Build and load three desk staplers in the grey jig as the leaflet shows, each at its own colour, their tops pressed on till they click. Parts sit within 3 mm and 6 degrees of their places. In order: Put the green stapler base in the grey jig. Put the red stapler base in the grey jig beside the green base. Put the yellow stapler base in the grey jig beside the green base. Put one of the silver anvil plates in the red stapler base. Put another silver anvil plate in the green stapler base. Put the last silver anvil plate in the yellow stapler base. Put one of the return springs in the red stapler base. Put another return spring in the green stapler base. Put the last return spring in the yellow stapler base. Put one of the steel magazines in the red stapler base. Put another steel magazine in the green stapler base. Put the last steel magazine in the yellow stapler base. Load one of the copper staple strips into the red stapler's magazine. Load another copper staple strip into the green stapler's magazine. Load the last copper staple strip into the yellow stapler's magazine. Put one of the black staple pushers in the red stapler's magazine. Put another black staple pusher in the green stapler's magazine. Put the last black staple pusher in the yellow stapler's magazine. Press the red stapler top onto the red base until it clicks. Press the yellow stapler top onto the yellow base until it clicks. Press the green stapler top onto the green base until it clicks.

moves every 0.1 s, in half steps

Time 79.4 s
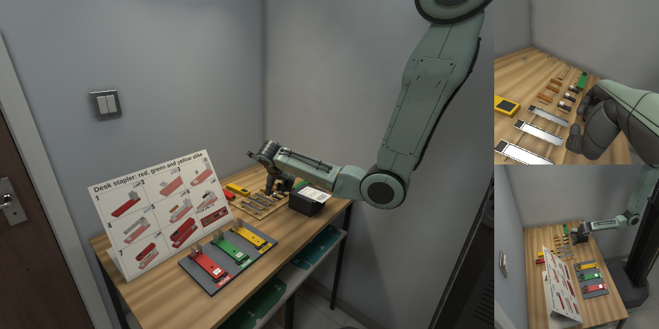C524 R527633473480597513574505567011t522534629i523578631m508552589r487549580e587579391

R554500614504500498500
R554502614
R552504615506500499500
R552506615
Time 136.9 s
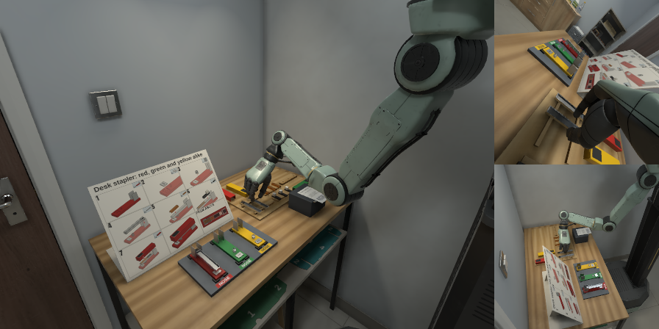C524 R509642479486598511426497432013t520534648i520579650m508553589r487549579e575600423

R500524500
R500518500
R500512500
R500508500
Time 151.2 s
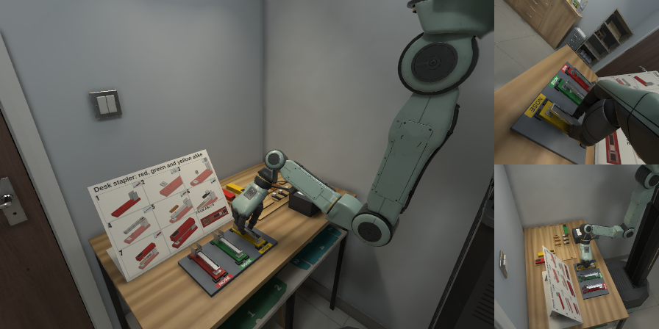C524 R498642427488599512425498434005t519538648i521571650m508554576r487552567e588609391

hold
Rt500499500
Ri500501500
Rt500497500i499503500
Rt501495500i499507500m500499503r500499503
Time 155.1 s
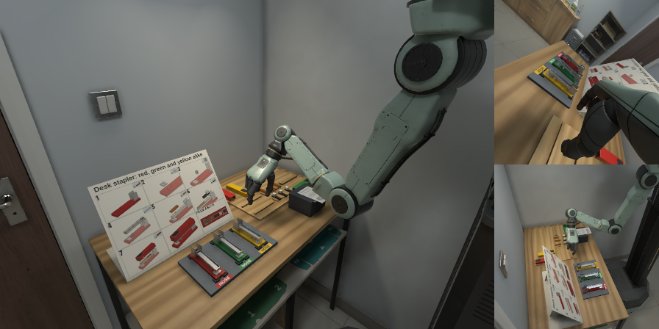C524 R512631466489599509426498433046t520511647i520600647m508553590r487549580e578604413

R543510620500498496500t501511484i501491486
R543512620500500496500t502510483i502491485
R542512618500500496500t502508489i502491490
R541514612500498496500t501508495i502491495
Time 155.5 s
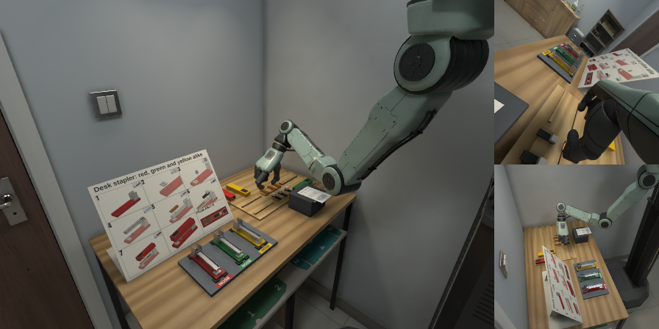C524 R522634492491599507426498433026t522524630i522587631m508553590r487549580e576596431

R537516600t500509498i501491499
R533518591501500497500t500508499i501490500
R528520583501500497500t500505500i500495500
R525522573501500497500t501505500i501495500
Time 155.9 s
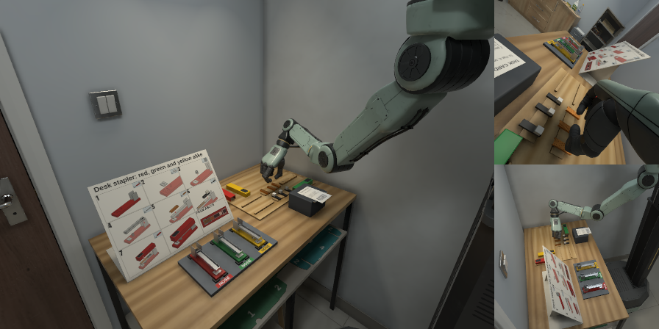C524 R529638511493600506427498432012t522533629i523577630m508553590r487549580e576584448

R522524563t500497500i500499500
R515524542t500496500
R508526519t500500501i500499500
R501518506502500499500t500504500
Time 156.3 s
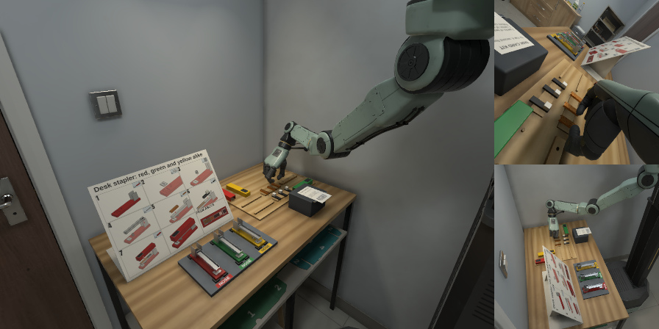C524 R532644519493600506427499432012t522533629i524576630m508553590r487549580e576575458

Rt500505500
Rt500501499i500499500
Rt500503499i500496499m500500498r500500498
Rt500501500i500499500m499500500r500499500
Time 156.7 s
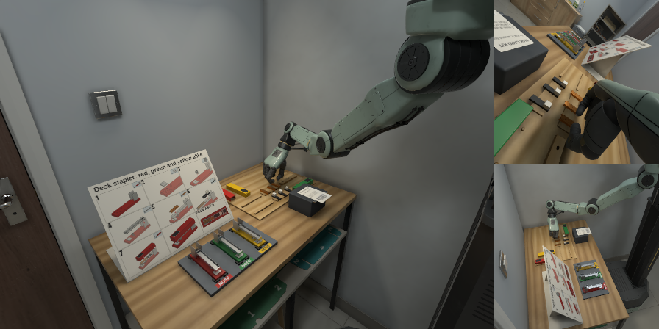C524 R532644519494600506427499432007t522536628i524573630m508552589r487549579e576575458

R499508498i500499500m500500501r500500501
R499518498500498500500t500501500i500502500m500500501r500500501
R500522500i500501500
R501518502t500501500
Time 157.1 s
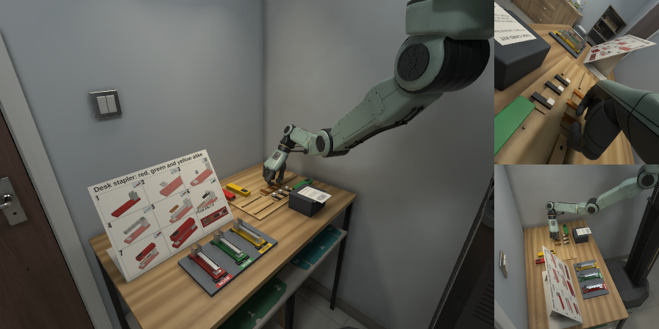C524 R531648519494600506427499431006t522537628i524574630m508552590r487548580e576574459

R500512500
R500506500
R500504500
hold
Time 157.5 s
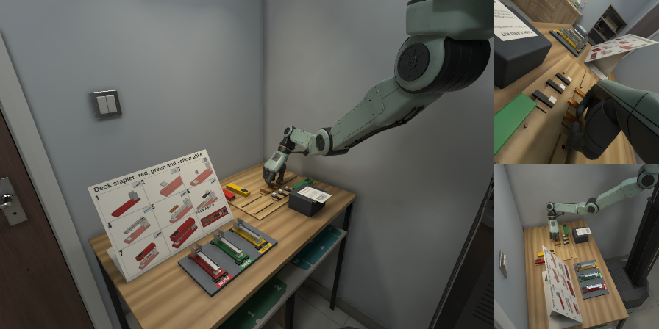C524 R532649519493600506427499431006t522538629i524574630m508552590r487548580e576573459

hold
hold
Rt500502500i500498501
Rt500504500i500496501
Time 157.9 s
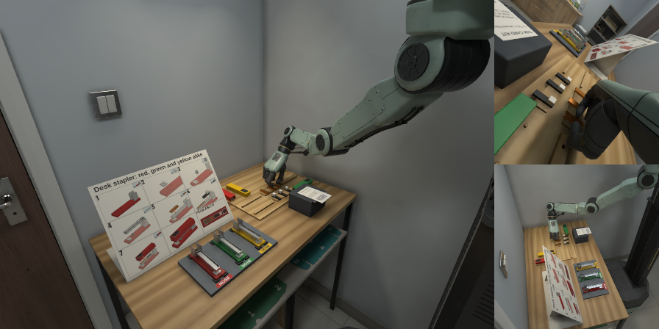C524 R532649519493600506427499431004t522539629i524573630m508552590r487548580e576573459

Rt500504500i500496500
Rt500504500i501495500
Rt500503500i501495500
Rt500503500i501495500
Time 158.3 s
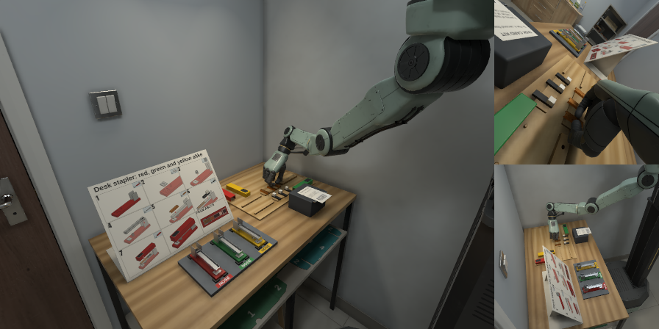C524 R531649519493600506427499431000t522542629i525569631m508552590r487548580e576573459

Rt500501499i500498499
Rt501503497i501496497m500500497r500500497
Rt501506496i501494495m500500496r500500496
Ri501494496m500500496
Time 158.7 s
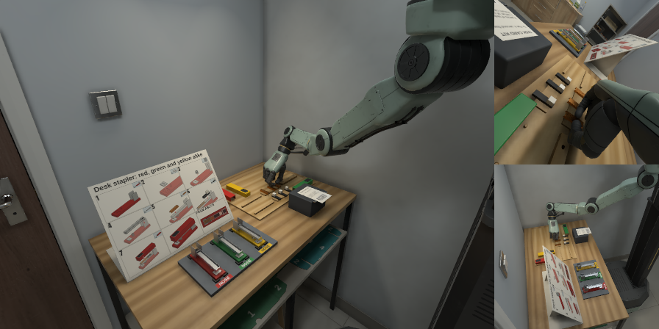C524 R531649519493600506427499431000t523542628i525569630m508552586r487548576e576573459

Rt501508497i501493497m500500496r500500496
Rm500500496
Rm500500496r500500497
Rm500500496r500501497
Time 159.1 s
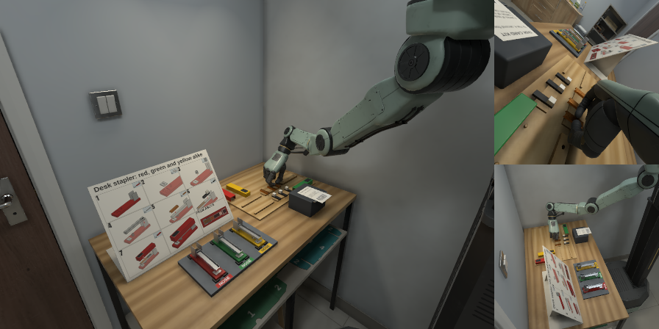C524 R532649519493600506427499431000t522542629i525569631m508553581r487548573e576573459

hold
R500496500m500500497r500501497
R500482500m500501497r500501497
R495470491
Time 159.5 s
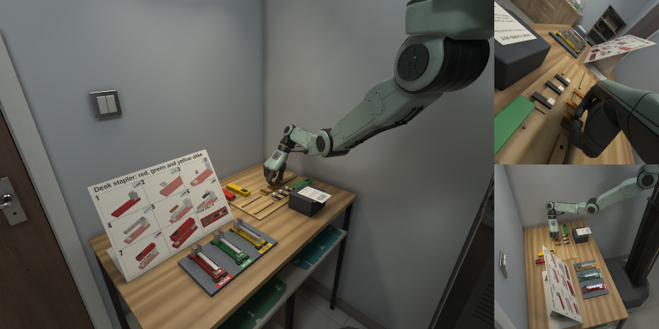C524 R531646519493600506427499431000t522542629i525569631m508553577r487550569e576574459

R487468471
R478474450m500501499r500502499
R469478437
R461482423
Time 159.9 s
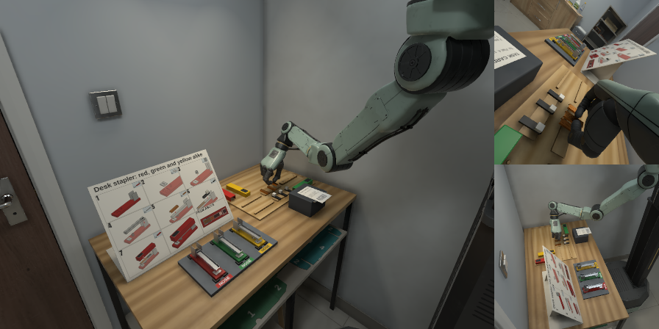C524 R526641508494600507427500431000t522542629i525569631m508554576r487552567e575584449

R459484413
R452486401
R448486389
R446488386
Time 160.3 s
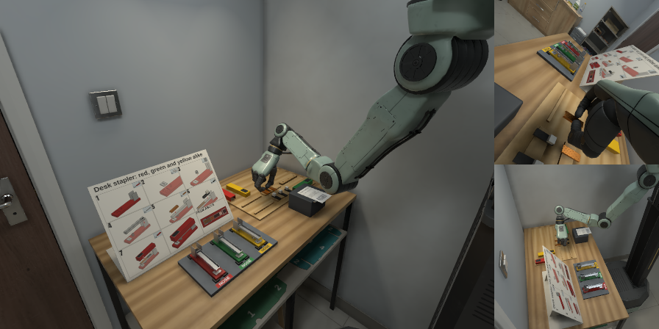C524 R516637486494600507427500431000t522542629i525569631m508554576r487552567e574595432

R446490386
R446492386
R446492386
R444492387498502501500
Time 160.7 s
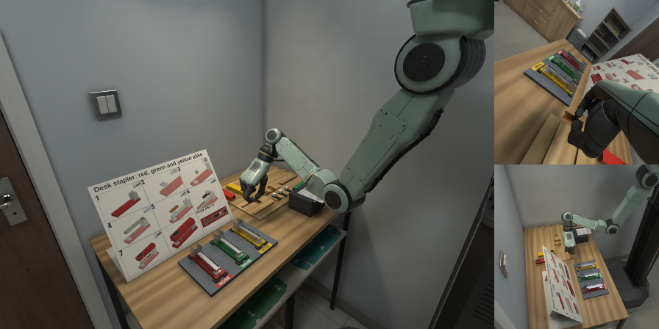C524 R504635461494600507427501432000t522542629i525569631m508554576r487552567e574602416

R446494386
R446496386
R446496386
R446496386
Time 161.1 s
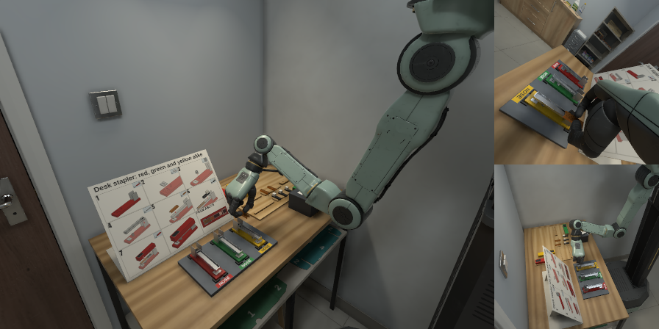C524 R494634439494600507426501432000t522542629i525569631m508554576r487552567e575606404

R446498386
R444500387
R444502387
R446504386
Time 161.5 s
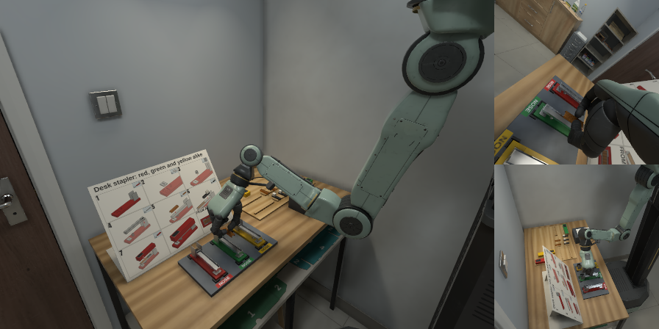C524 R481634411495600507426501432000t522542629i525569631m508554576r487552567e575607396

R448506389
R455510406
R463516427
R478520455
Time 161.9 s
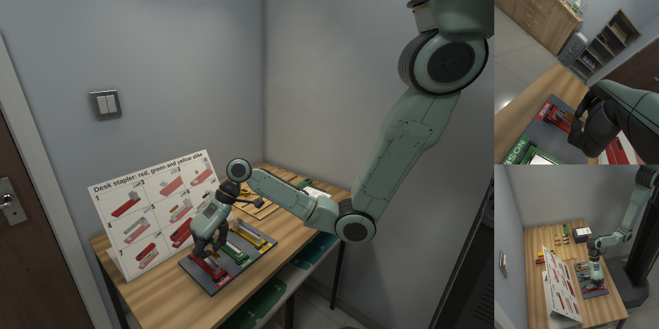C524 R472637392494600507427501432000t522542629i525569631m508554576r487552567e573607391

R489522479
R496516493
hold
hold
hold
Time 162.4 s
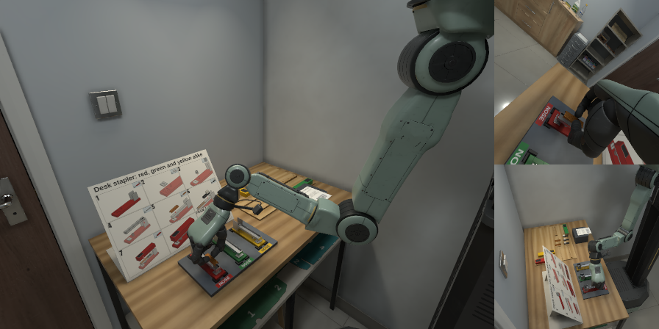C524 R472639390494600506427500432000t522542629i525569631m508554576r487552567e573607390

R499506503497500495500
R499510503496502488500
R498512501
R500512500
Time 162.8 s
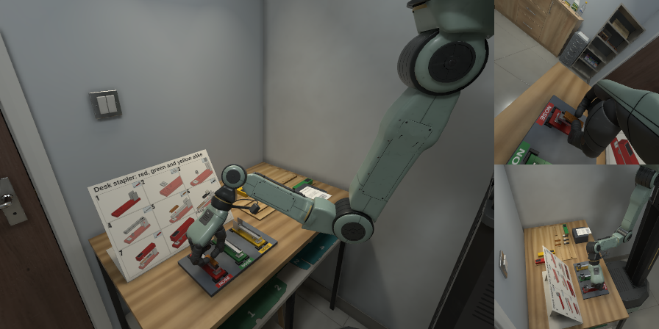C524 R471641391499600505426502433000t522542629i525569631m508554576r487552567e571607391

R502510499
R502506499
R503502496
R503500496
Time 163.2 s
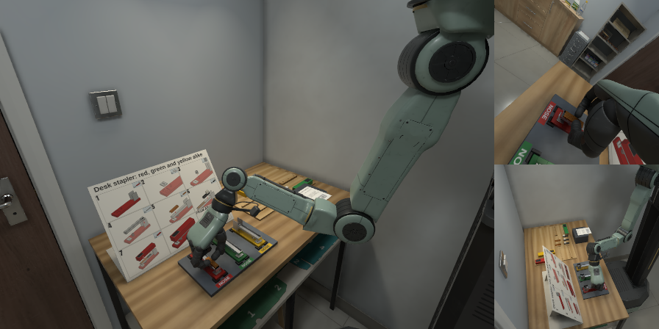C524 R472643390499600505426502433000t522542629i525569631m508554576r487552567e572607390

hold
R502500499
hold
hold
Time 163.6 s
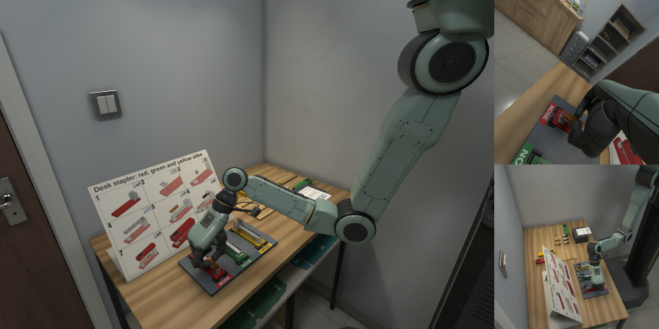C524 R472643390499600505426502433000t522542629i525569631m508554576r487552567e572607390

Rt501506497i501494497
R500502500t500502499i500498499
Rt500499500i500501500
hold
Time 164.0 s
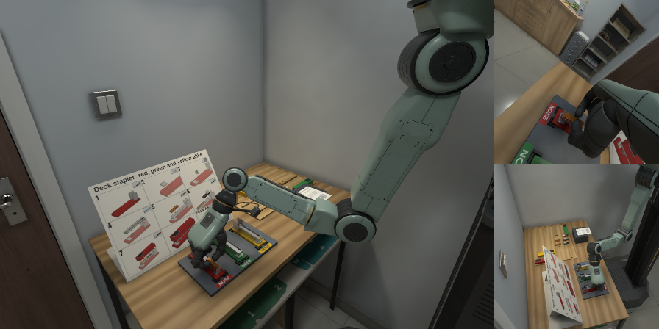C524 R472643390499600505426502433001t522542629i525569631m508554576r487552567e572607390

Rt500499500i500502500
Rt500498500
Rt500496500i499504500
Ri499505500
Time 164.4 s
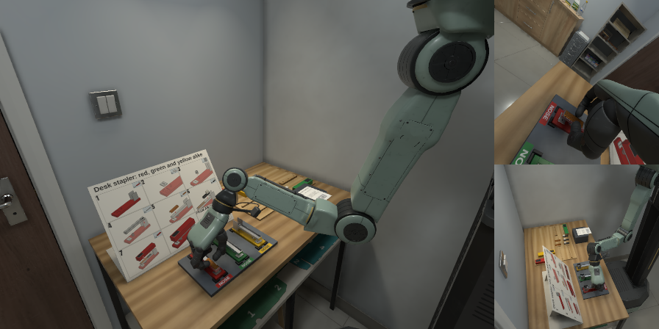C524 R472643390499600505426502433005t522539629i524572630m508554576r487552567e572607390

Ri499505501
Ri500503500m500499504r500498503
R500488500i500501500m500498508r500497507
R501474502i500499500m500498509r500497508
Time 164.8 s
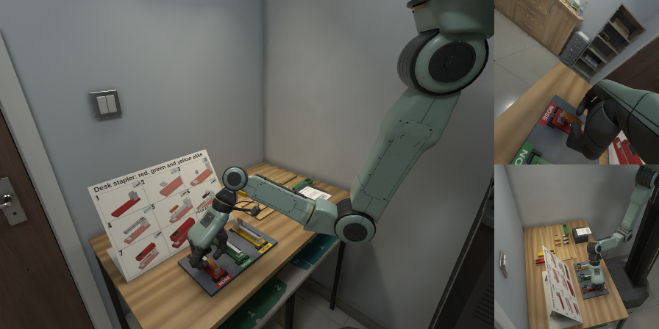C524 R472641390499600505426502433008t522537629i524576631m508553582r487549573e572607390

R510466524t500501500i500499500m500500507r500499507
R525468555m500500505r500500505
R539476586499500498500
R548484608m500500502r500500502
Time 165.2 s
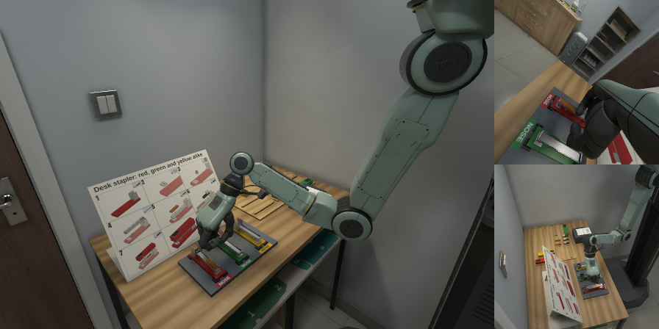C524 R478635404499600504426502433006t522538629i524575631m508552588r487549579e572607393

R553492617499500498500
R554496619499500498500
R552498620499498498500m500500501
R552500620
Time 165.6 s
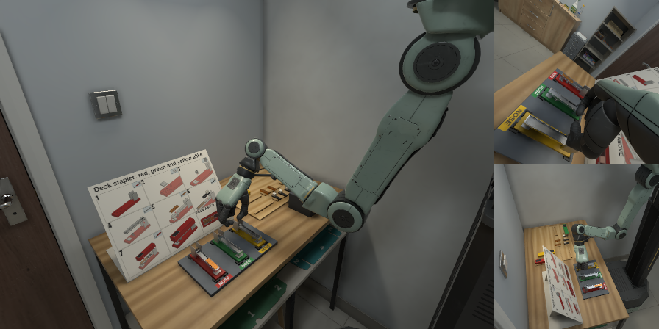C524 R488634427498600503426501432006t522538629i524575631m508552589r487549580e573606401

R553500621499500498500
R553502621
R554504619
R554504619501500497500
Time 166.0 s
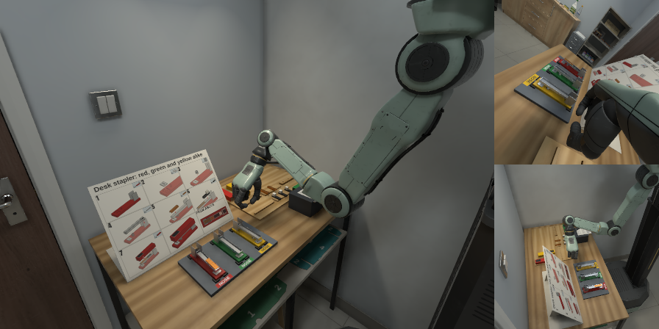C524 R500635453498600502426500432006t522538629i524575631m508552590r487549580e572603413

R552506620
R552506620499500498500
R552508620
R552510620
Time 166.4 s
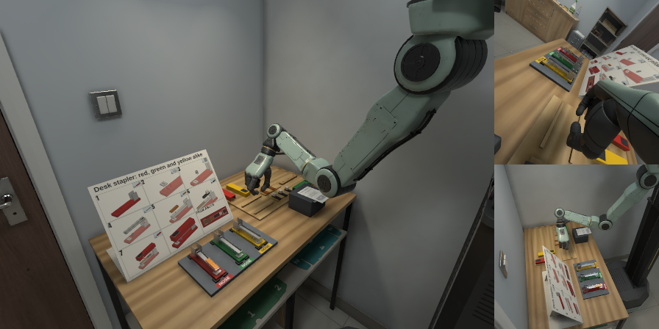C524 R513636482499600500426499432006t522538629i524575631m508552590r487549580e571596429

R550512612501500497500
R546512604
R542516596
R537518582
